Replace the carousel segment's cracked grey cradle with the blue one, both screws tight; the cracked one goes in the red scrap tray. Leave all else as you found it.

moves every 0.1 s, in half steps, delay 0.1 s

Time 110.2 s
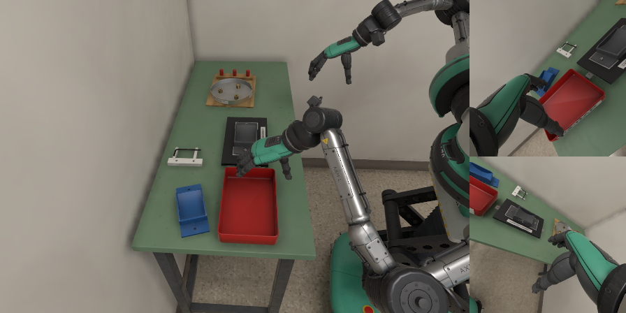C544 R580615453501600500404501528096t515488623i521606624m504606625r487607622l472604602e679571487 L522631366500600500596500473096t515512623i521394624m504394625r488393622l472396602e573623290

hold
B502499503
B506496509
R498500501 B512493518
B518490528
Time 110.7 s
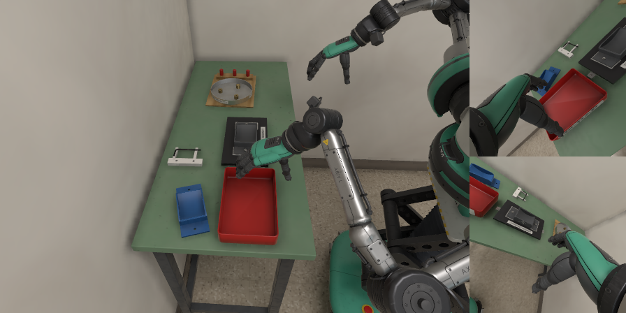C544 R578615452500600500404500527096t515488623i521606624m504606625r487607622l472604602e677571488 L521630365500600500597500475096t515512623i521394624m504394625r488393622l472396602e573623289

B524487536
B529484543
L498500501 B533482549
B537481555
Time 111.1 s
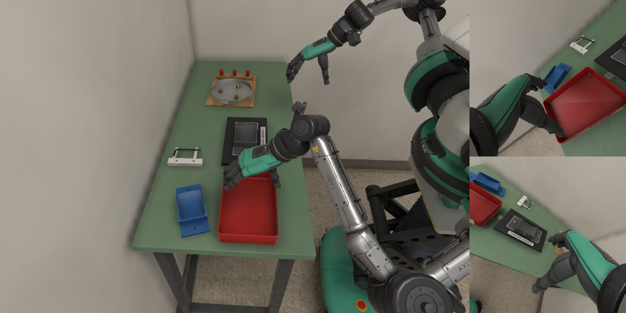C544 R559615450501600500401501515096t515488623i521606624m504606625r487607622l472604602e656571496 L512631357500600500599500486096t515512623i521394624m504394625r488393622l472396602e573623288

B539480558
B540479560
B541479561
B540480559
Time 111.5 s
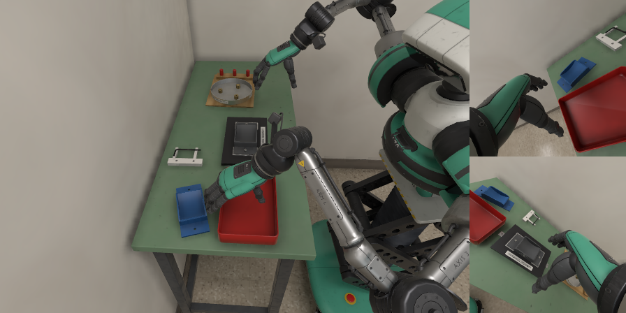C544 R531615443501600500400501498096t515488623i521606624m504606625r487607622l472604602e620571504 L502631342500600500600500504096t515512623i521394624m504394625r488393622l472396602e574623285

B538480556
B535481552
B531483547
B526486540
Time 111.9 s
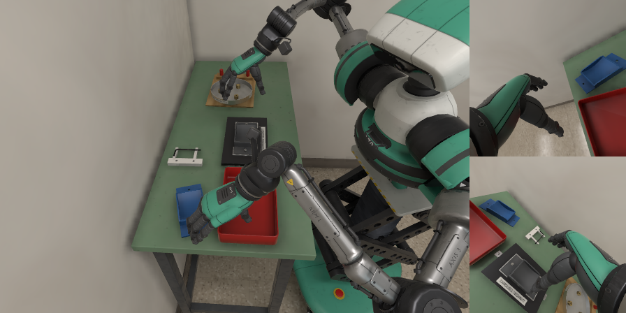C544 R507616431501600500402501481096t515488623i521606624m504606625r487607622l472604602e583571506 L494631328500600500598500520096t515512623i521394624m504394625r488393622l472396602e575623283

B521489532
B516492523
B510494514
hold
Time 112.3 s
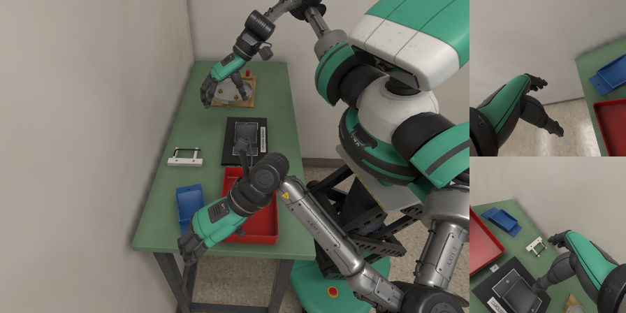C544 R494616423501600500404501473096t515488623i521606624m504606625r487607622l472604602e560571504 L491631318500600500596500529096t515512623i521394624m504394625r488393622l472396602e576623281

hold
hold
hold
hold
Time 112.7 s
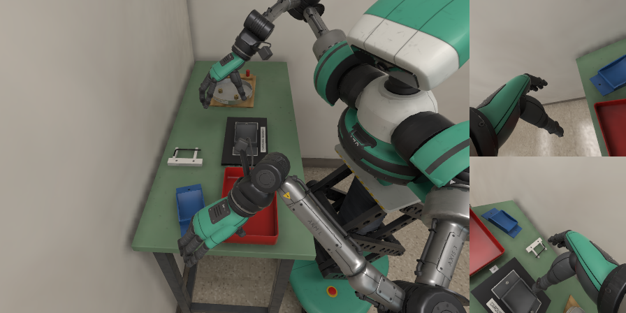C544 R495615423501600500404501472096t515488623i521606624m504606625r487607622l472604602e560571505 L492630319500600500596500529096t515512623i521394624m504394625r488393622l472396602e576623281

hold
hold
hold
hold
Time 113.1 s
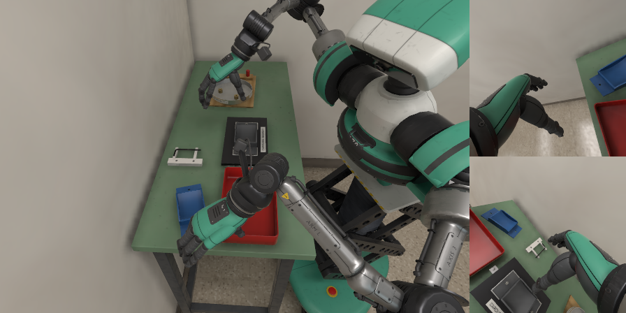C544 R494615423501600500404501472096t515488623i521606624m504606625r487607622l472604602e560571505 L491631319500600500596500529096t515512623i521394624m504394625r488393622l472396602e576623281

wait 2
Rr500497501
Ri501500500m501500500r500476499l501488505
Ri502500500m502500500r501442481l505457504
Rr502439455l507437481
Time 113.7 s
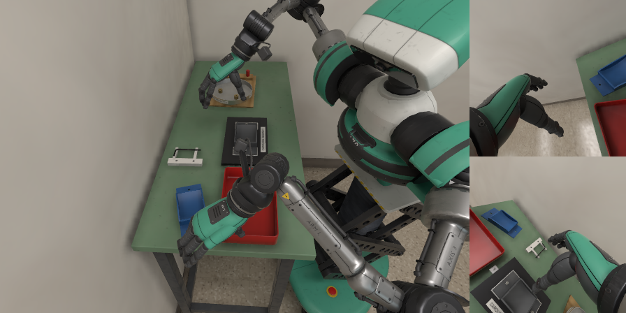C544 R494615423501600500404501472096t515488623i521606624m504606625r487600623l472602603e560571505 L491631319500600500596500529096t515512623i521394624m504394625r488393622l472396602e576623281

Ri502500500r503460449l506449455
Rl502476457
Rr501499487l500498476
Rl501500494
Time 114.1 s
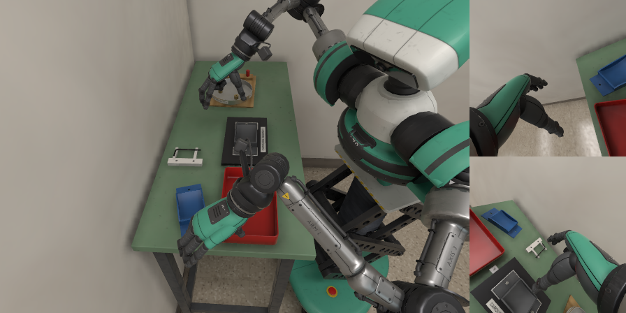C544 R494615423501600500404501473096t515488623i524605624m506606625r490540572l479538568e560571505 L491631319500600500596500529096t515512623i521394624m504394625r488393622l472396602e576623281

Rr500500496l501500496
Lr500504501
Rr500500498 Li501500500m501500500r500524499l501512505
Rr500500499 Li502500500m502500500r501558481l504543504
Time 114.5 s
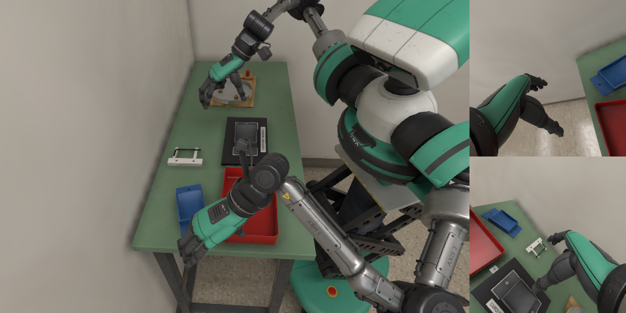C544 R494615423501600500404501472096t515488623i524605624m506606625r490540567l479539561e560571505 L491631319500600500596500529096t515512623i521394624m504394625r488394622l472396602e576623281

Lr502561455l507563481
Li502500500r503540449l506551455
Ll503524457
Ll500502476
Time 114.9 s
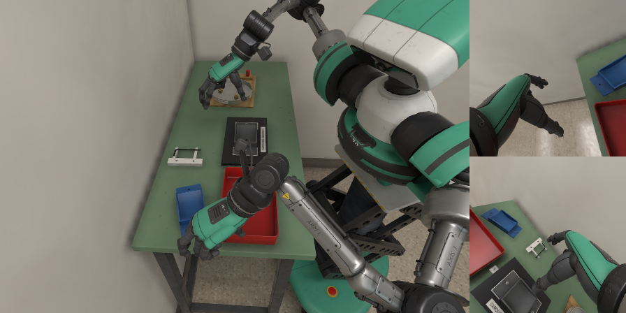C544 R494615423501600500404501472096t515488623i524605624m506606625r490540566l479539560e560571505 L491631319500600500596500529096t515512623i523395624m506394625r490460576l479462576e576623281

Ll500500494
Rt500504501i500493501m500496500 L505500496t500497501i500507501m500504500r500500496l500500496
Rt500509501i500488501m500491500 L520500481t500491501i500512501m500509500
Rt500511501i500486501m500488500 L537500466t500489501i500514501m500512500
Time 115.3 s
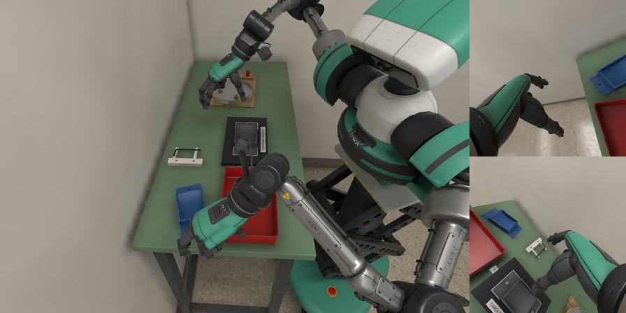C544 R494615423501600500404501472096t515488623i524604625m506606625r490540566l479539560e560571505 L492631318500600500596500529096t515512623i524396625m506394625r490460569l478462562e576623281

Rt500513500i500488500m500488500 L553498450t500489500i500512500m500512500
Rt500512500i500489500m500488500 L565500437t500489500i500511500m500512500
Rt500513500i500489500m500488500 L568500434t500487500i500511500m500512500
Rt500514500i500489500m501488500 L569500436t500486500i500511500m500512500
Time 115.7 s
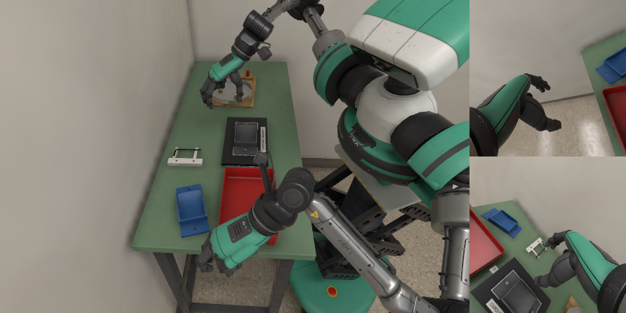C544 R494615423501600500404501472071t515503624i524587626m506591625r490540566l479539560e560571505 L502631308500600500596500529072t515498624i524413626m506409625r490460566l478461560e589624274

Rt500513500i500488500m501488500 L569500436t500488500i500512500m500512500
Rt500511500i500488500m500488500 L568500434t500489500i500512500m500512500
Rt500509500i500487500m500488500 L568500434499502498500t500490500i500512500m500512500
Rt500509500i500488500m500488500 L564500440t500491500i500506500m500511500
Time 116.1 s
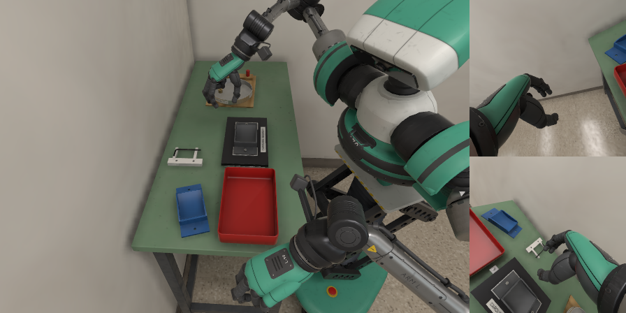C544 R494615423501600500404501472041t515519624i524573626m507576625r490540566l479539560e560571505 L517631294500600500596500529042t515483624i524427626m506424625r490460566l478461560e611618267

Rt500509500i500494500m500489500 L546498458t500491500i500504500m500505500
Rt500509500i500496500m500494500 L528498475t500497500m500504500
Rt500503500m500496500 L512498488t500496500
Rt500504500 L502500495t500498499i500503499m500503499
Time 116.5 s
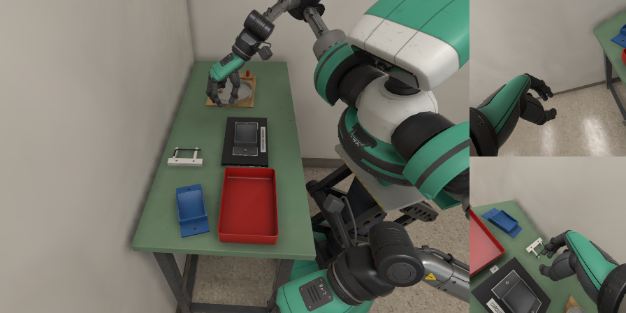C544 R495615423501600500404501473019t515529624i524562626m506563626r490540566l479539560e560571505 L527631284500600500596500528024t515473624i524434626m506434625r490460566l478461560e630604267

Rt500502499i500498499m500497499 Lt499500500i500501500m500501500
Rt499500500i500500499m500499500 L500500500t500499500
Rt500501500 Li500499500
R500498504i500501500
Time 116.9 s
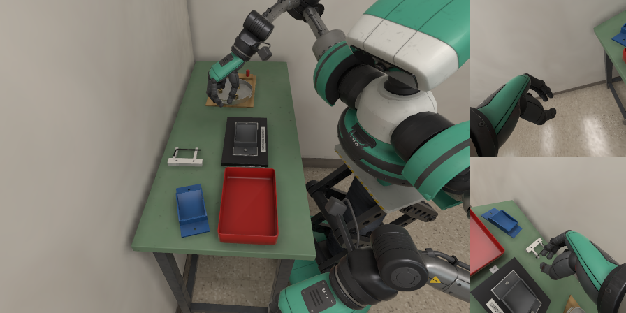C544 R494615423501600500404501472014t515532624i524560625m506560625r490540566l479539560e560571505 L528631284500600500596500528021t515472624i524436626m506436625r490460566l478461560e630603267

R495500513501496497500
R491500522500492496500e507514510
R487502533499490494500e511518514
R484504541498486492500e511528519
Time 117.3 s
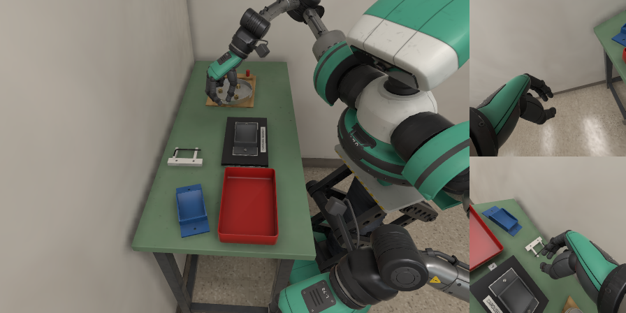C544 R493616426503600500405503469013t515533624i524561625m506561626r490540566l479539560e560573506 L527631284500600500596500528021t515471624i524435625m506435625r490460566l478461560e630603267

R482508546496480491500e510538522
R483512548493476490500e510544522
R482514546489470492500e507548519
R481520543488464494500e502554517
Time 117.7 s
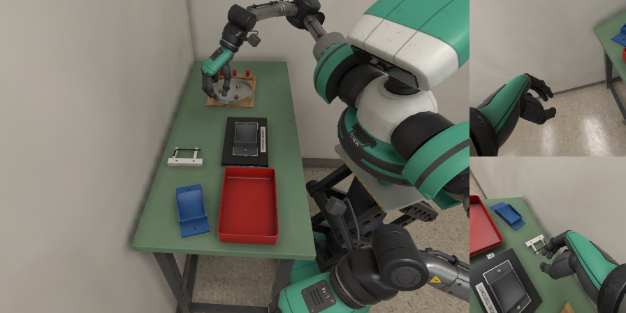C544 R490618436510599497412508454013t515533624i524561625m506561626r490540566l479539560e563581510 L528631284500600500596500528021t515471624i524435625m506435625r490460566l478461560e630603267

R479526535486458498500e495558513
R479532526481456502500e491560509
R478534515478454506500
R479536503479452512500
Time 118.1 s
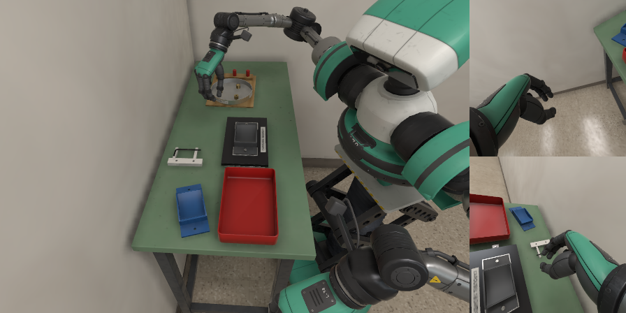C544 R486624442513598487430500428013t515533624i524561625m506561626r490540566l479539560e562594514 L528631284500600500596500528021t515471624i524435625m506435625r490460566l478461560e630603267

R479538493477452516500
R476534483476454520500e468558489
R477532476479456521500e466550485
R479526470480462523500e467534483
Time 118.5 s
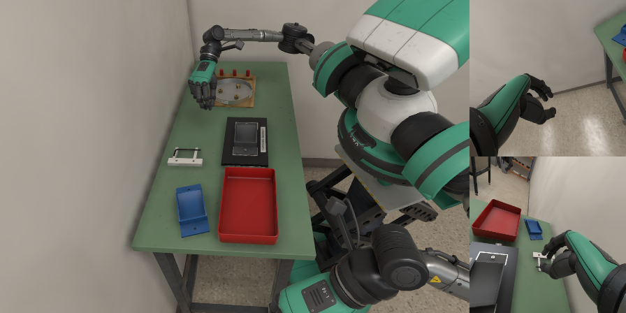C544 R481632439508596474461479410013t515533624i524561625m506561626r490540566l479539560e557606513 L528631284500600500596500528021t515471624i524435625m506435625r490460566l478461560e630603267

R480524468482468522500e472526484
R483520470485472520500e474522484
R487514473488478517500e474518484
R490510480491484513500e484508490
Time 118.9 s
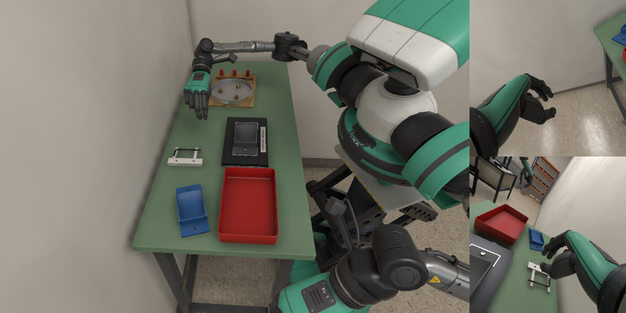C544 R476636432500593463487464408013t515533624i524561625m506561626r490540566l479539560e551612509 L528631284500600500596500528021t515471624i524435625m506435625r490460566l478461560e630603267

R494508487493490508500
R497502493495496504500
R499500498
hold
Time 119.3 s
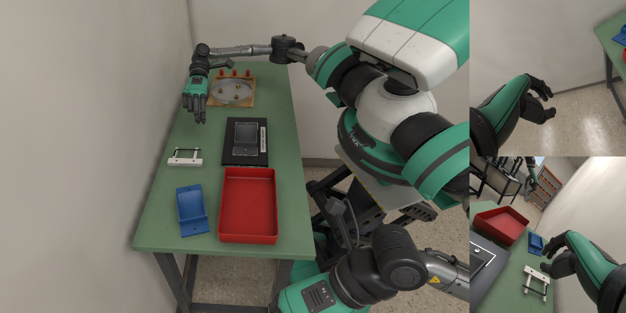C544 R475638429498591459495459409013t515533624i524561625m506561626r490540566l479539560e548614507 L527631284500600500596500528021t515471624i524435625m506435625r490460566l478461560e630603267

hold
hold
R481516502
R460534504
R439552503
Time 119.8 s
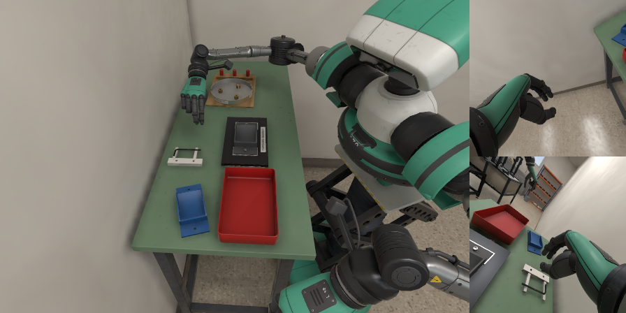C544 R472640430498591459495459409013t515533624i524561625m506561626r490540566l479539560e547615506 L528631284500600500596500528021t515471624i524435625m506435625r490460566l478461560e630603267

R430564503
R439578503
R457582503
R477568502
